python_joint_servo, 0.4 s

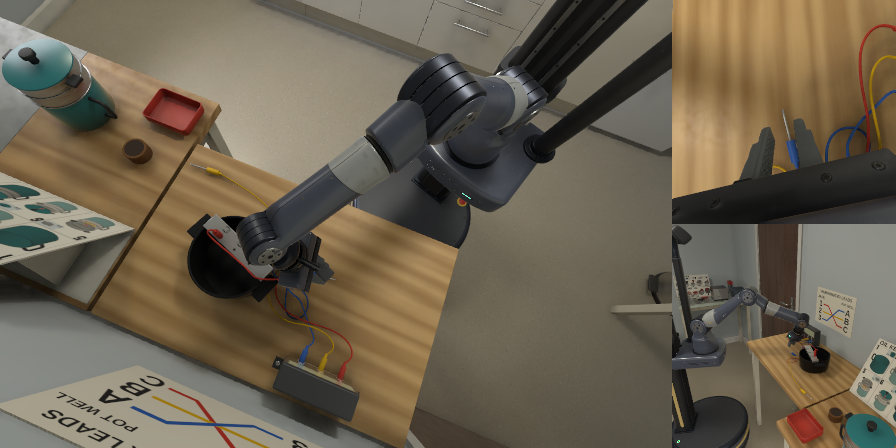R joints 14 63 45 20 91 43, 615 -62 71, -21 41 -88, 87 49 2, 26. Torso joints 498. Base. Camera 696 -11 751, -27 -14 -95, -67 74 7
arm.servo_j([0.252, 1.100, 0.793, 0.356, 1.583, 0.742])
arm.gripper.move(0.026)
torso.move(0.498)
base.move(0.000, 0.000, 0.000)

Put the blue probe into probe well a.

arm.servo_j([0.249, 1.112, 0.785, 0.349, 1.588, 0.758])
